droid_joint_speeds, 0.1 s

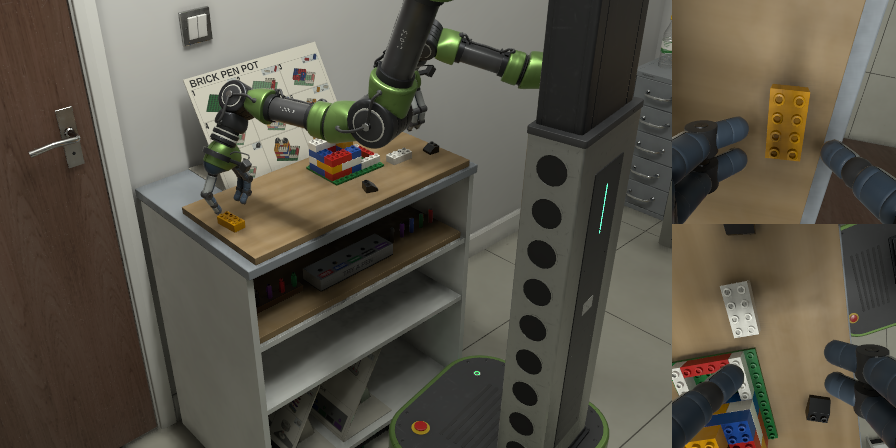R joints -28 -15 121 -27 -76 -137, 395 -105 156, 0 0 -100, -97 26 0, 52, tips 0 -35 145, 12 34 146, -12 34 146. L joints 11 12 80 -37 -83 -102, 534 367 82, 0 -4 -100, 5 100 -4, 47, tips 0 33 145, 12 -31 146, -12 -31 146. Torso joints 772. Base. Camera -683 1331 930, 58 -63 -51, -75 -66 -3

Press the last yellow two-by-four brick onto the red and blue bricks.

[0.00, 0.00, 0.00, 0.00, 0.00, 0.00, 0.58, 0.000, 0.000, 0.000, 0.000, 0.000, 0.000, 0.000, 0.000, 0.000, 0.00, 0.06, -0.35, -0.04, 0.24, 0.19, 0.69, 0.000, -0.031, 0.001, 0.000, 0.018, 0.001, 0.000, 0.028, 0.001, 0.000, 0.000, 0.000, 0.00]
